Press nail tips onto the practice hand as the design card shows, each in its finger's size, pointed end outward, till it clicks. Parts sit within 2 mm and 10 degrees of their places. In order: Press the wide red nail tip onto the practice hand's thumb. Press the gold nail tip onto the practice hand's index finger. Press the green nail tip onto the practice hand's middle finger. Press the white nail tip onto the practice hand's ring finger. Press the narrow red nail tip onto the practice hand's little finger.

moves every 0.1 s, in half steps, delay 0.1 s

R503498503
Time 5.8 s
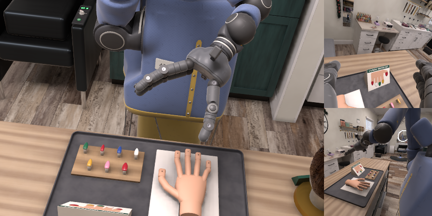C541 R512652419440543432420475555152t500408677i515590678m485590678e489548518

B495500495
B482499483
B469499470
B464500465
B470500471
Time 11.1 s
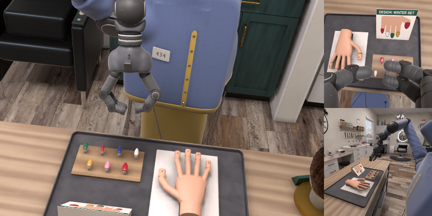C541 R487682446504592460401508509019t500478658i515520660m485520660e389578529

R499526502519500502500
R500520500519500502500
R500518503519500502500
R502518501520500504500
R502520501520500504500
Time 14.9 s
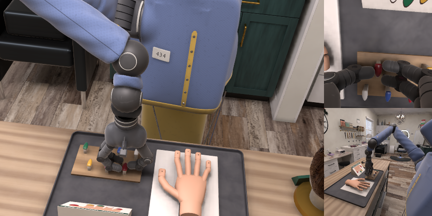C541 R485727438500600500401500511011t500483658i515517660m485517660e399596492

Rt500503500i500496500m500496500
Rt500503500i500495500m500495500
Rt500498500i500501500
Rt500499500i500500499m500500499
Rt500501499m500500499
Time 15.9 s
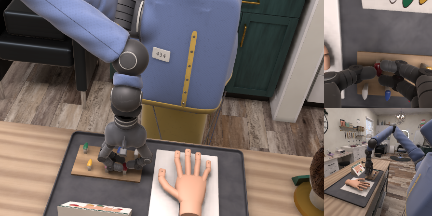C541 R485726438500600500401500511005t500485658i515513660m485512659e399596492

R503482500
R503484500
hold
R502496501
hold
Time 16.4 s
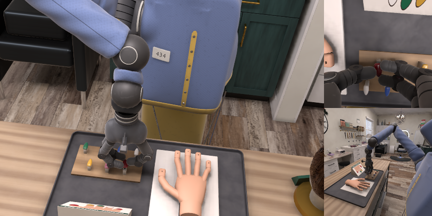C541 R485723438500600500401500511005t500485658i515513660m485512659e399594493

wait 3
R505496504
hold
R503496503
hold
hold
R512482502493502499500t500502499i500497498m500498499
R523468503484502497500
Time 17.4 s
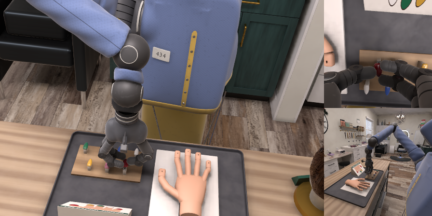C541 R485723438500600500401500511005t500485658i515513660m485512659e399594493

R537466505477504497500
R550474505474508494500e507484514
R567482501481512495500
R579486498492514494500
R579494495510512498500
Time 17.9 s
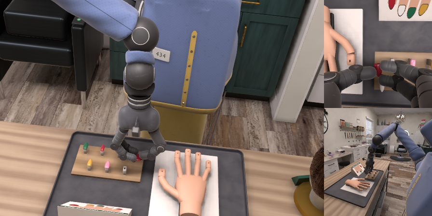C541 R496716438503598482401506516004t500485658i515512659m485512659e402589496

R563500495523508501500e567502454
R548504495526504503500e564504457
R535508498522502505500e550510461
R520510501513502503500
R507508501
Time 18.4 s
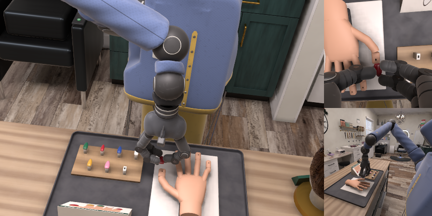C541 R511717437501600498403501524004t500485658i515512659m485512659e419589485

hold
R502500501
hold
hold
R503504497
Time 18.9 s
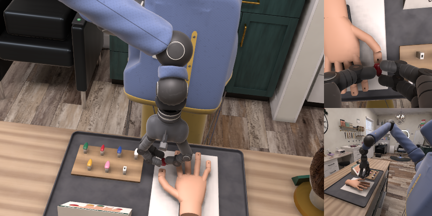C541 R512718436500600500403500524004t500485658i515512659m485512659e420590483

R501512493500504500500
R501514493
R503514497499504502500
R503510500
R503508500
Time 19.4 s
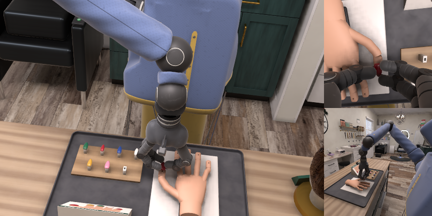C541 R512721435500600500404500527004t500485658i515512659m485512659e420592481

R502506501
R502510501
R503514503
R503520503
R503526503
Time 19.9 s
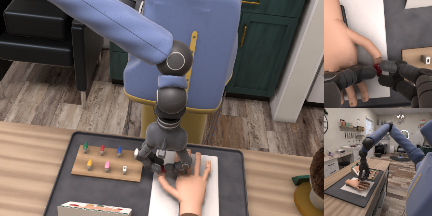C541 R512724435500600500404500527004t500485658i515512658m485511659e420593480

R503526500
R502524501
R502522501
R502512501
R502502501
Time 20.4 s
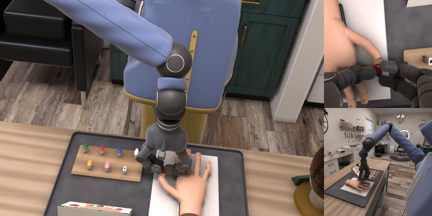C541 R512725435500600499404500527005t500485656i515513657m485512658e420595479

R502494501
R502490501
hold
hold
R503494503
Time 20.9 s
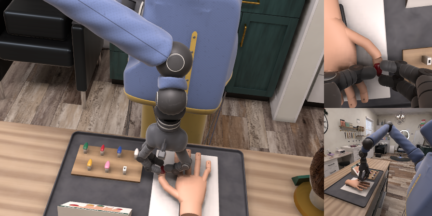C541 R512724435500600500404500527004t500486658i515512659m485512659e420594479

Re503494503
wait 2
Rt500502499i500498499
R502496501t500501500i500499500m500499500
Rt500499500i500501500m500501500
Rt500497500i500502500m500502500
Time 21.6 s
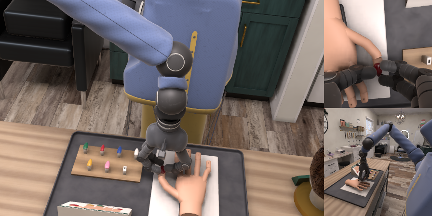C541 R512724435500600500404500527004t500486658i515512660m485512660e421593480

R504498501t500496500i500504500m500504500
Rt500495500i500505500m500505500
Rt500495500i500506500m500506500
Rt500497500i500506500m500504500
Ri500503500
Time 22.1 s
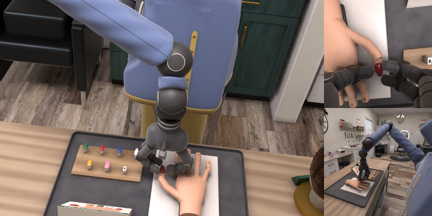C541 R512724435500600500404500527016t500480658i515518660m485518660e421593480

R502498501i500501500
R502492501i500499500
R500482503
R492470504494500498500
R481460505485498496500
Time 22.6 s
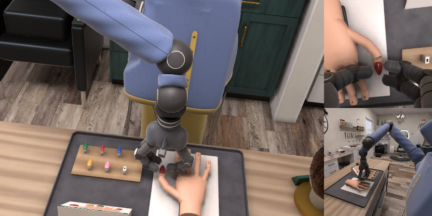C541 R512722435500600499404500527018t500479658i515519660m485519660e421593481

R465462508475498495500
R454470511468496495500
R446476512467496496500e422492566
R439480512468494497500e422496566
R429482511470492501500e421502567
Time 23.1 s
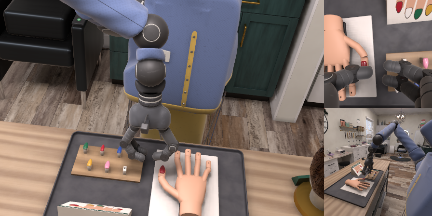C541 R502714436505597477403510523018t500479658i515519660m485519660e405589495

R416486511476490507500e418510567
R407488512492490509500e428516562
R407490509508492512500e438516550
R418494505522492511500e456514534
R429498504531494510500
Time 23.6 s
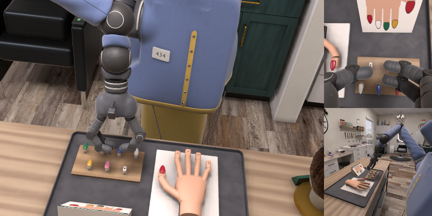C541 R478711439503594465401508513018t500479658i515519660m485519660e385591512

R442500501533496507500
R450502500535498505500
R460506501532500503500
R470508501526500500500
R483508502516500500500
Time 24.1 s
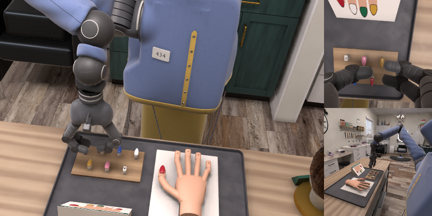C541 R461713440500600495401501511018t500479658i515519660m485519660e381594513

R494508501
R503506503
hold
hold
hold
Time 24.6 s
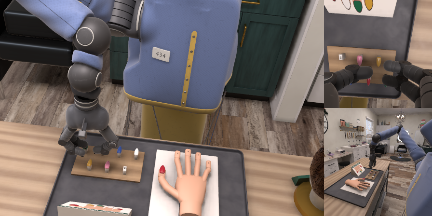C541 R460714440500600500401500510018t500479658i515519660m485519660e381595511

R502520501e498510493
R499542502e496520483
R499548502e492526478
R502540501e491522482
R503528503
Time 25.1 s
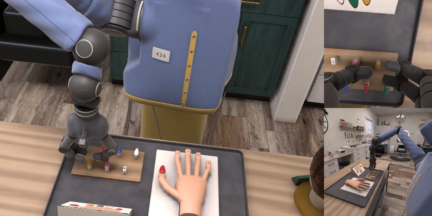C541 R459723440500600500401500510018t500479658i515519660m485519660e381598508

R502516501
R502506501
hold
hold
Rt500504500i500496500m500496500
Rt500505500i500495500m500495500
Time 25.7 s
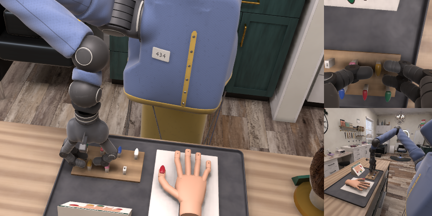C541 R459727440500600500401500510018t500479658i515519660m485519660e381600506

Ri500495500m500495500
Rt500504500i500495500m500495500
Ri500495500m500495500
Rt500503500i500495500m500495500
Rt500504500i500499500m500495500
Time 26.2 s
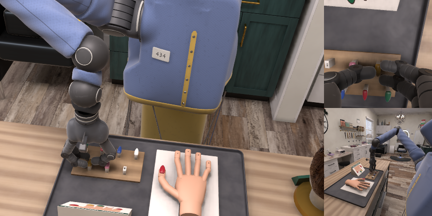C541 R459727440500600500401500510004t500485658i515512660m485512660e381600506

Rt500499500m500499500
Rt500500499i500499499
R502496501
R502492501t500501499i500498499m500499499
R502488501t500501500
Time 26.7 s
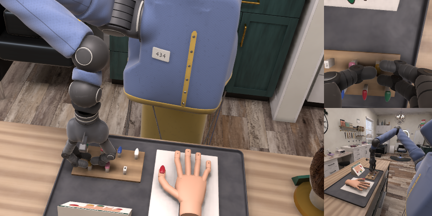C541 R459727440500600500401500510002t500486658i515511660m485509660e380600506

R502486501
R502484501
R503482503
hold
R503494503
